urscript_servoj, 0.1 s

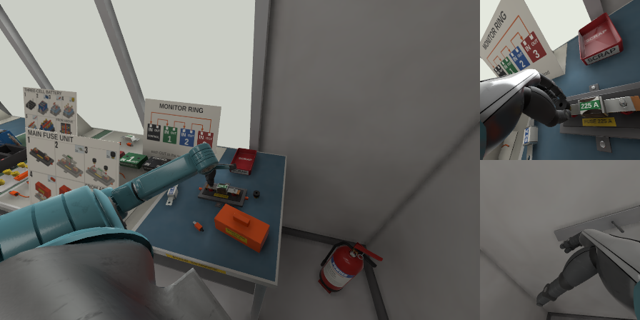R joints 59 61 -39 137 21 -97 140, 522 -306 358, 84 31 -44, 34 -94 -1, 96, tips 15 -12 123, 21 106 124, 4 106 125. L joints -1 52 5 119 19 -96 73, 394 488 68, 0 0 -100, -51 -86 0, 19, tips 15 -31 124, 21 -66 125, 4 -64 124. Torso joints 344. Base. Head 44 38. Camera 118 60 562, 57 55 -61, 69 -72 0
servoj([1.0307, 1.0673, -0.6767, 2.3996, 0.3674, -1.7004, 2.4515]) # right
rq_move(0) # right
set_thumb([0.015, -0.012, 0.123]) # right
set_index([0.021, 0.106, 0.124]) # right
set_middle([0.004, 0.106, 0.125]) # right
servoj([-0.0119, 0.9126, 0.0818, 2.0754, 0.3266, -1.6725, 1.2785]) # left
rq_move(204) # left
set_thumb([0.015, -0.031, 0.124]) # left
set_index([0.021, -0.066, 0.125]) # left
set_middle([0.004, -0.064, 0.124]) # left
set_torso([0.344])
set_base([0.000, 0.000, 0.0000])
set_head([0.7669, 0.6621])

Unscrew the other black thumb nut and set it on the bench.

servoj([-0.0246, 0.9282, 0.1210, 2.1001, 0.3534, -1.6945, 1.2677]) # left
rq_move(243) # left
set_thumb([0.017, -0.045, 0.119]) # left
set_index([0.020, -0.056, 0.122]) # left
set_middle([0.004, -0.060, 0.122]) # left
set_base([0.000, 0.000, 0.0003])
